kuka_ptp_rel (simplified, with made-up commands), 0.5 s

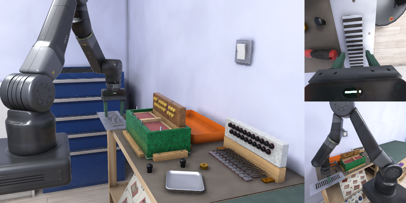R joints -54 45 94 0 41 143, 389 339 30, 0 0 -100, -100 -1 0, 64. Torso joints 487. Base. Camera 161 -893 387, 32 92 -23, 95 -32 1

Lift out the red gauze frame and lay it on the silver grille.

PTP_REL {A1 7.52, A2 -12.59, A3 2.96, A4 -0.38, A5 10.08, A6 -28.60}
GRIP(35.3)
